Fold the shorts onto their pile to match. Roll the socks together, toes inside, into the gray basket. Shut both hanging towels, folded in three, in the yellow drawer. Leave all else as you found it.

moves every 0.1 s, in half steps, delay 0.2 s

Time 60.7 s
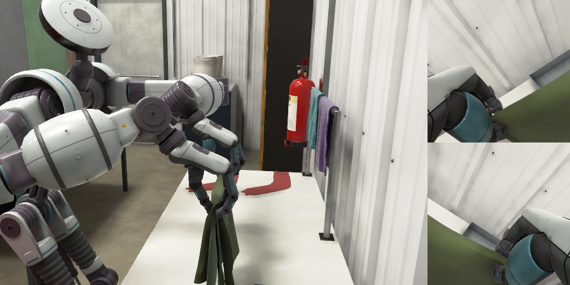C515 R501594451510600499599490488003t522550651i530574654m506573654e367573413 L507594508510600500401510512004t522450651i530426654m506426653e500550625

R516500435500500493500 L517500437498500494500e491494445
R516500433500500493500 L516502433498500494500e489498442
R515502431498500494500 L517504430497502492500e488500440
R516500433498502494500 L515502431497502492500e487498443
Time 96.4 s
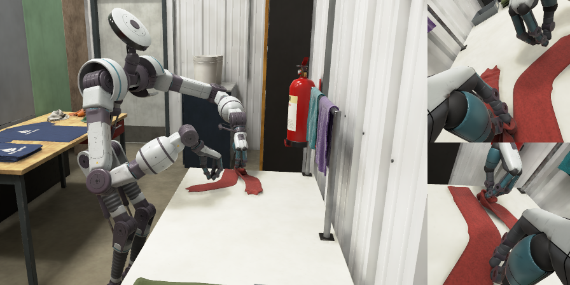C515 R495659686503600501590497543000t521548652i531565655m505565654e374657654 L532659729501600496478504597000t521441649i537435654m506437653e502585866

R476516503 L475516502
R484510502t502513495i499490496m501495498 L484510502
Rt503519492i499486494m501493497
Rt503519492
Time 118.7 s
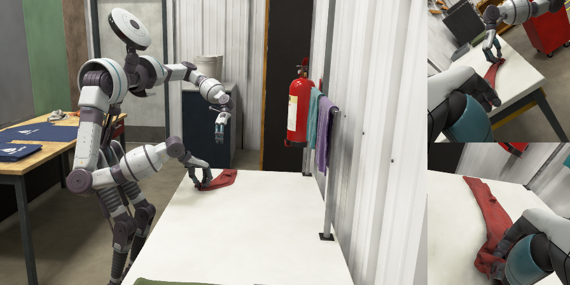C515 R483671685507600503590493544000t523555650i530574654m506571653e352657654 L508645803498599483512517598076t521490653i530394655m506394654e452554918

hold
L500500500498500501500
hold
hold
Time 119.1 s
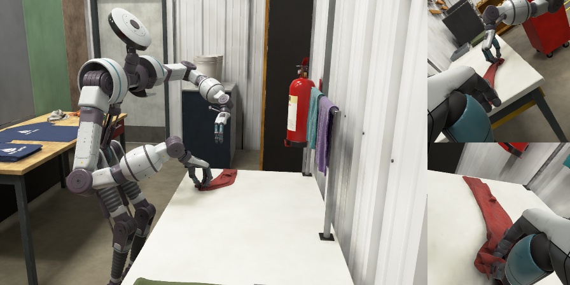C515 R483671685507600503590493544000t524555650i531574654m506570653e352657654 L508645804498599483512517598076t521490653i530394655m506394654e450553919

Ri499479492
hold
R501502502499500503500
R501496502495498509500
R503492503493496514500
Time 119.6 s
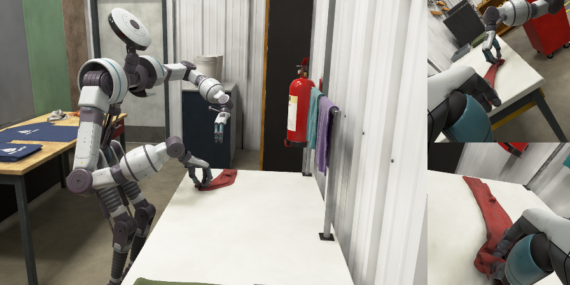C515 R483671685507600503590493543000t524555650i531574654m506570653e352657654 L508645804498598482512518598076t521490653i530394655m506394654e450553919

R505488502492496516500
R507486501492496516500
R507484501490496519500m500492497
R508484503491496521500
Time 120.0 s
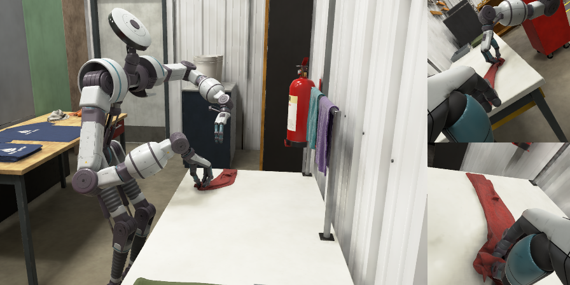C515 R483669685498600498589503546000t524555650i531574654m506570653e359656652 L508645804498598483512518598076t521490653i530394655m506394654e450553919

R509486505489498522500t502523489m500492496
R509490505487498522500i498479492
R511492506486498525500
R511492506485498528500
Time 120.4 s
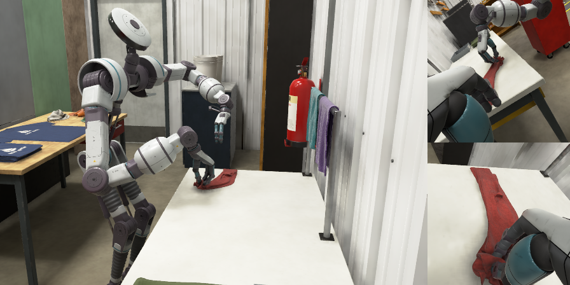C515 R484666686484598491586518547000t524555650i531574654m506569653e371654649 L508645804498598483512518598076t521490653i530394655m506394654e450553919

R512494508484500530500e582468480
R512494508484500530500e582456467
R513496506483502528500e579450466
R513498506485500528500e576452474
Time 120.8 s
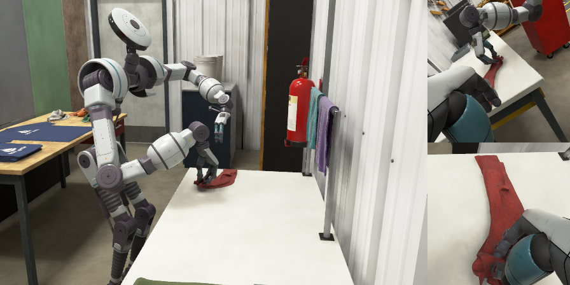C515 R485665687465592481580540544000t524555650i531573654m506569653e387650647 L508645804498598483512518598076t521490653i530394655m506394654e450553919

R513502506485500528500e571452478
R511502506487500527500e569454483
R511504506488502524500m501492497e562458488
R511506506487500522500e557458492
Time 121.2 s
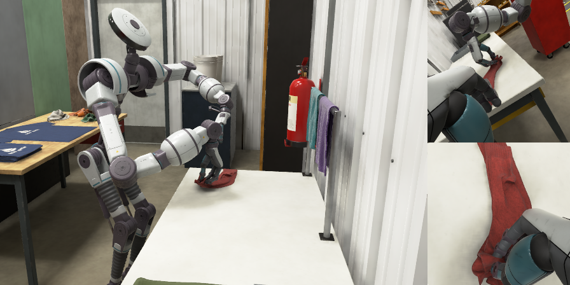C515 R487664687448580471571559539000t524555650i531573654m506569653e402640641 L508645804498598483512518598076t521490653i530394655m506394654e450553919

R511506506489500520500t502524489e556452488
R511506506490500519500e554448484
R509508505492502518500e548450485
R509508505493500516500i498479491m500492496e544454491
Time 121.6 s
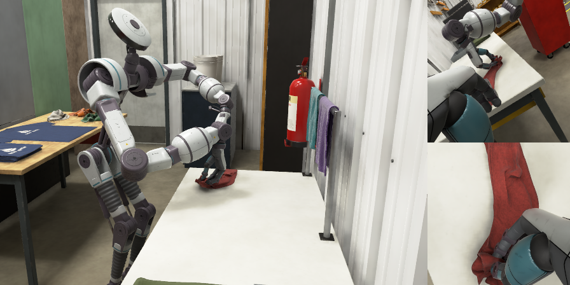C515 R489664688437569464560573533000t524554650i531573654m506568653e414631638 L508645804498598483512518598076t521490653i530394655m506394654e450553919

R508506503493500514500e541458494
R505506502494500511500e531470496
R503504501
hold
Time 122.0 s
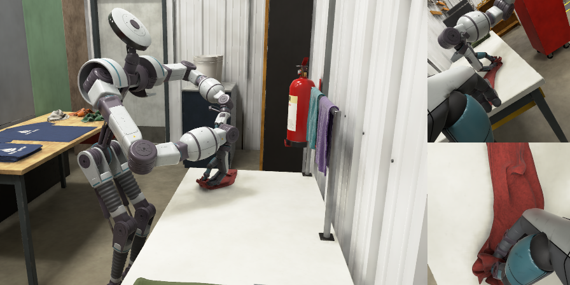C515 R490665689429559461551581528000t523554650i529573654m506568653e424621636 L508645804498598483512518598076t521490653i530394655m506394654e450553919

hold
hold
hold
R500498500t502520491i500482493m501495497e502490495
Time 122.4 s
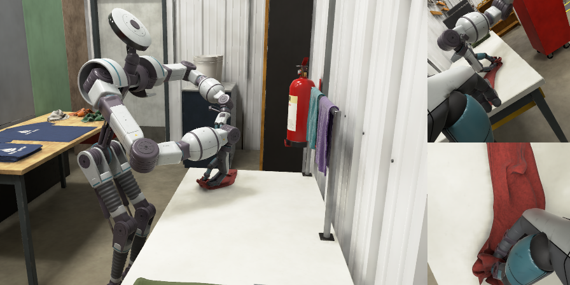C515 R490666689428557460550582528000t523554650i529573654m506568653e426619636 L508645804498598482512518598076t521490653i530394655m506394654e450553919

Rt500502498i500494497m500503500e504482490
R500496500t499484502i500506500m500512501e508478488
R500498500t498479503i500510501m500514502e506480489
R500496500t499478503i500511501m500512501e506480489
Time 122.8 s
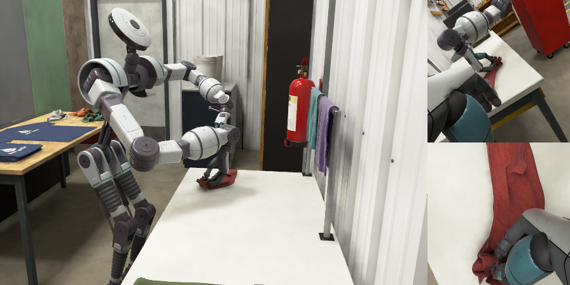C515 R490665689429557460550582528000t523553650i530573654m506571653e426618635 L508645804498598482512518598076t521490653i530394655m506394654e450553919

R500494500t499490501m500510501e506478489
R500498500i500501500m500507501e506480489
R500496500t500501500m500507501e507480491
R500496500m500505501e507480491
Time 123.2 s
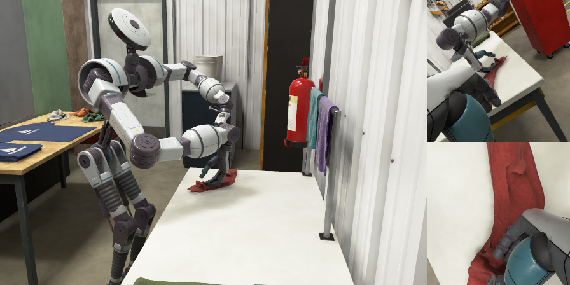C515 R490664689429557460550582528031t521532653i530584655m506582654e428613633 L507645804498598482512518598076t521490653i530394655m506394654e450553919

R500496500m500504501e507478491
R505496502502502499500e510478492
R510494504m500501501e510476494
R516494508503500497500e517470495
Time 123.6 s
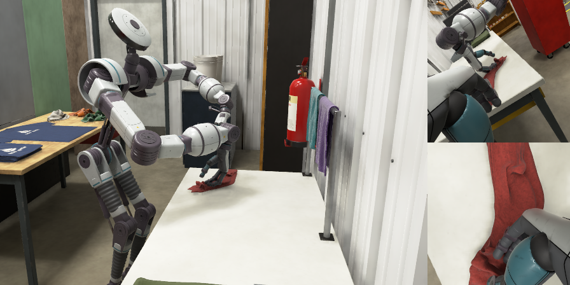C515 R490663689429558460550582528032t521533653i530583655m506586654e429609631 L508645804498598482512518598076t521490653i530394655m506394654e450553919

R524492512m500499500e524462497
R526492515502500495500m500497500e526466500
R525490514502500495500m500497499e520472502
R519488510505500491500e509474494
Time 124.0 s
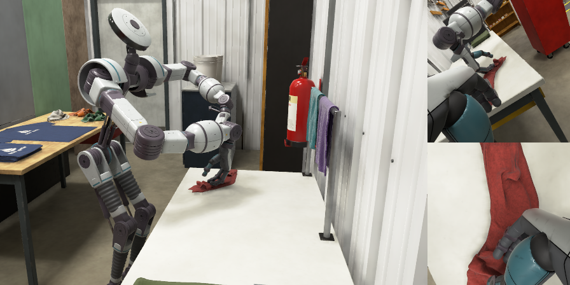C515 R494662691430559461552581529032t521533653i530583655m506586655e433603630 L507645804498598483512518598076t521490653i530394655m506394654e450553919

R509486507506500489500t500498500i500502500m500501500e496476484
R503480503508500484500t500495500i500505500m500505500e482482473
R502476499511500480500t500492500i500508500m500508500
R500474500513502480500t500490500i500510500m500510500
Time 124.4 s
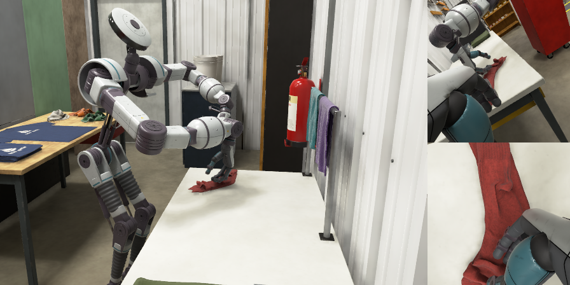C515 R497660693434565463557576531033t521532653i530584655m506585655e435598629 L508645804498598482512518598076t521490653i530394655m506394654e450553919

R500472500513502478500t500489500i500511500m500510500
R498478501513500478500t500489500i500511500m500511500
R497484497514500477500t500489500i500511500m500510500
R493490494515500474500i500507500m500507500
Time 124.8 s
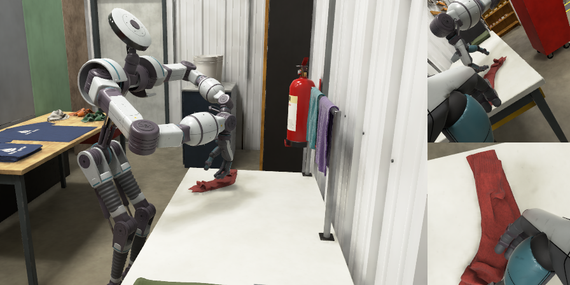C515 R498655693444577469568564537057t521520653i530597655m506597655e429596623 L508645804498598482512518598076t521490653i530394655m506394654e450553919

R488492492518500469500
R481494490519500466500
R478494487521500466500
R472494485521500466500
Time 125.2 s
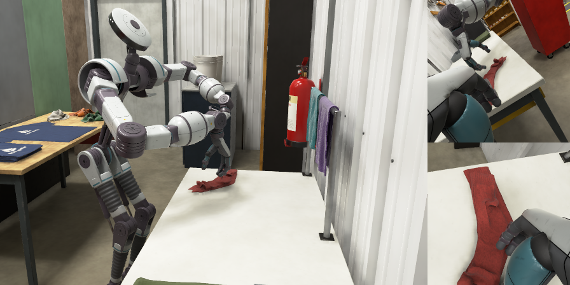C515 R497653693461589478578545543074t521511653i530605655m506606655e417597615 L508645804498598482512518598076t521490653i530394655m506394654e450553919

R468496480519500466500
R463498478519500466500
R459500480519500466500
R458498476521500466500e374482467
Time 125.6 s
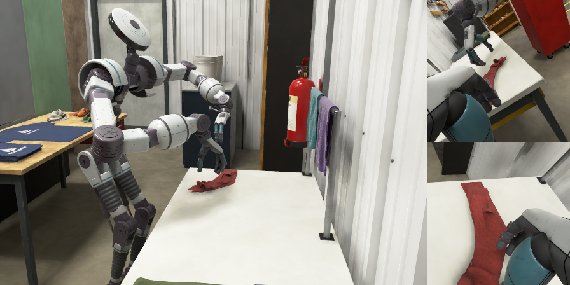C515 R493653690484598490586519548075t521511653i530606655m506606655e397599607 L508645804498598482512518598076t521490653i530394655m506394654e450553919

R459500478520500468500
R472500483513500480500
hold
hold
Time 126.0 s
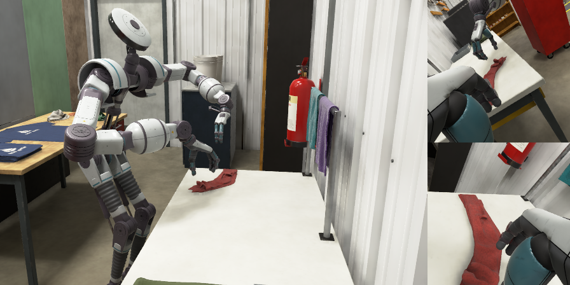C515 R485652686506600503587493548075t521511653i530606655m506606655e372596600 L507645804498598482512518598076t521490653i530394655m506394654e450553919

hold
hold
R507506506498498501500t500503500i500499500m500498500
R515514511499496503500t500507500i500496500m500495500
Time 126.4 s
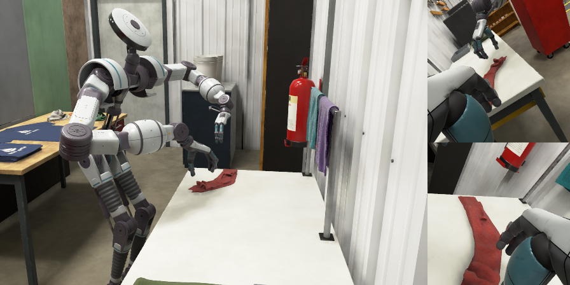C515 R485652686508600505587491548075t521511653i530606655m506606655e368595600 L508645804498598482512518598076t521490653i530394655m506394654e450553919

R524524516497494503500m500495500
R528530517497494503500i500496500m500495500
R526534517497492503500t500499500i500500499m500499500
R520536513498492505500t501505500i500496500m500498500
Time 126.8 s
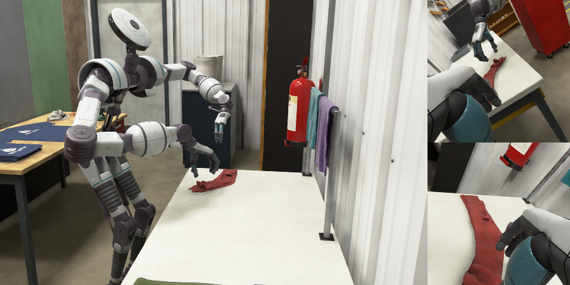C515 R488656689506600503586493551065t521516653i530602655m506601655e372598601 L507645804498598483512518598076t521490653i530394655m506394654e450553919

R512538508498494505500t501500500i500499500
R507538506497496503500t500502500i500498500
R505534502t500499500i500499500
R503528503498500501500
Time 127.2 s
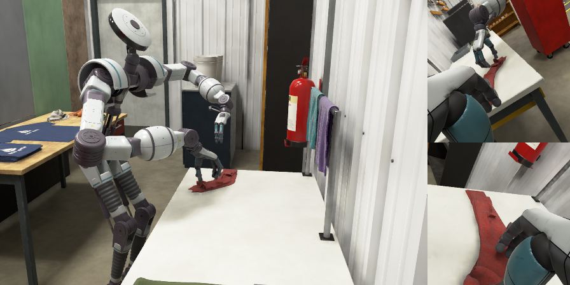C515 R492663691502600502583497555060t522518653i530599655m506599655e379602604 L508645804498598483512518598076t521490653i530394655m506394654e450553919

R500526500499500503500
R500522500
R500516500
R500510500t500498500i500502500m500501500
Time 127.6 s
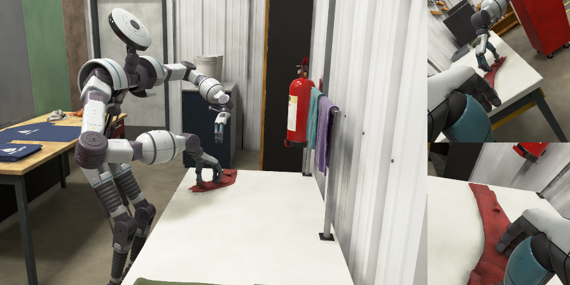C515 R492669691501600501583499556060t522518653i530598655m506599655e381605605 L508645804498598483512518598076t521490653i530394655m506394654e450553919

R497506497t500496500m500503500
R496506495t500497500m500502500
R494506496t500493500i500504500m500505500
R494504496t500495500i500502500m500503500
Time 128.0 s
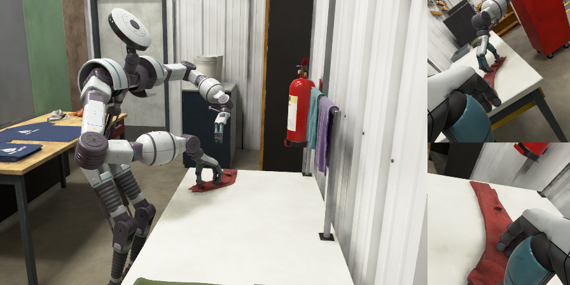C515 R492670691501600501583499556063t521517653i530600655m506600655e381605606 L507645804498598482512518598076t521490653i530394655m506394654e450553919

R493504494t500492500i500505500m500506500
R493504494t500494500i500503500m500503500
R493504494t500491500i500506500m500506500
R494504496t500493500i500504500m500504500
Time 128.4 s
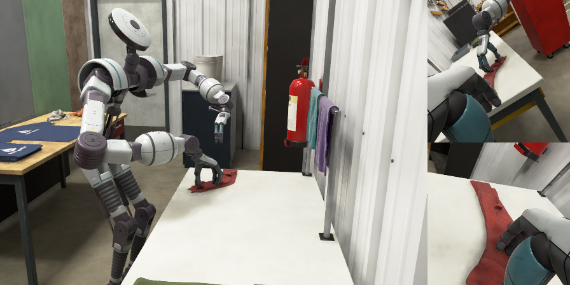C515 R491670690501600501583499556071t521513653i530604655m506605654e380605605 L508645804498598482512518598076t521490653i530394655m506394654e450553919

R494504496t500491500i501506500m500506500
R494504496t500493499m500505500
R494504496t500490499i500507500m500508500
R494504496i500506499e496492495
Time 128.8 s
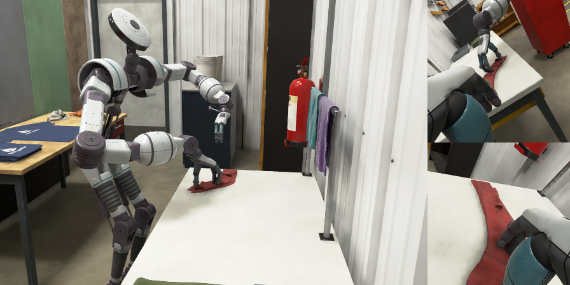C515 R490670690501600501583499556084t521506653i530610655m506610654e378604605 L508645804498598482512518598076t521490653i530394655m506394654e450553919

R494504496t500491499i500508499m500509500
R494502496
R494502496t501492500i500508500m500509500
R494502496t501495500i499504500m500506500
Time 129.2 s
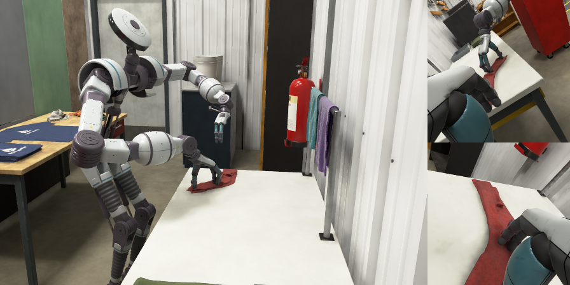C515 R489671689501600501583499556100t521497652i530618654m506617654e377603604 L508645804498598482512518598076t521490653i530394655m506394654e450553919

R494502496t501494500i499502500m500508500
R496502495
R497502497i500499501
Rt500501500i500497501
